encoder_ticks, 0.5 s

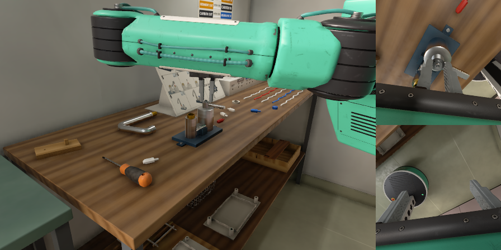R joints 1 114 14 103 117 -98 18, 442 -520 326, 0 0 -100, 0 -100 0, 110. L joints 96 49 -92 114 -86 90 -160, 525 211 128, 1 -1 -100, -70 -71 1, 21. Torso joints 596. Base. Camera -168 676 351, 81 -46 -36, -49 -87 1
2062,3345,2209,3220,3381,929,2251,110,3137,2610,999,3346,1073,3066,226,21,596,0,0,2048

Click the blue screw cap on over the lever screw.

2060,3346,2209,3218,3381,930,2249,110,3165,2530,1013,3310,1104,3086,442,24,595,0,0,2048
